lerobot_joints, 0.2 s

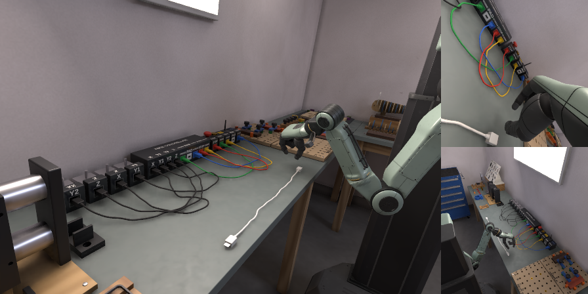R joints 67 13 131 -44 -106 -3, 108 -464 71, -46 -4 -88, -16 -98 13, 16, tips 19 31 148, 20 81 150, 8 52 89, -13 49 80. Torso joints 468. Base. Camera 1136 -160 425, -80 -51 -33, -56 82 9
{"j1.pos": 67.4, "j2.pos": 12.5, "j3.pos": 131.4, "j4.pos": -44.3, "j5.pos": -105.9, "j6.pos": -3.2, "grip.pos": 14, "thumb_x.pos": 18.9, "thumb_y.pos": 31.4, "thumb_z.pos": 148.5, "index_x.pos": 20.4, "index_y.pos": 81.0, "index_z.pos": 149.9, "middle_x.pos": 8.1, "middle_y.pos": 52.2, "middle_z.pos": 89.0, "ring_x.pos": -13.4, "ring_y.pos": 48.7, "ring_z.pos": 79.6, "t1.pos": 467.9, "forward.pos": 0.0, "left.pos": 0.0, "turn_left.pos": 0.0}

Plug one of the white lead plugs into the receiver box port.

{"j1.pos": 64.7, "j2.pos": 9.4, "j3.pos": 134.0, "j4.pos": -44.7, "j5.pos": -107.8, "j6.pos": -12.5, "grip.pos": 14, "thumb_x.pos": 18.4, "thumb_y.pos": 32.0, "thumb_z.pos": 148.0, "index_x.pos": 20.2, "index_y.pos": 80.7, "index_z.pos": 149.9, "middle_x.pos": 8.1, "middle_y.pos": 52.3, "middle_z.pos": 89.3, "ring_x.pos": -13.3, "ring_y.pos": 48.8, "ring_z.pos": 79.0, "t1.pos": 467.9, "forward.pos": 0.0, "left.pos": 0.0, "turn_left.pos": 0.0}
